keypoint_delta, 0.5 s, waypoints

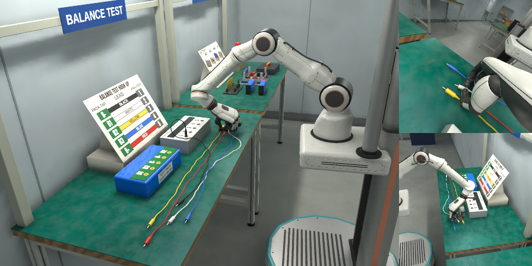R 120 759 1658, 4 97 22, 100 -2 -9, 0, tips 24 53 154, 27 78 156, 9 64 89, -14 61 80, -31 59 72. Base. Camera 756, -2 42 91, 100 5 0

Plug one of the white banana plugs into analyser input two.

R508460477483503469491505465t502514494i502486492m500500500r499500500l501500500
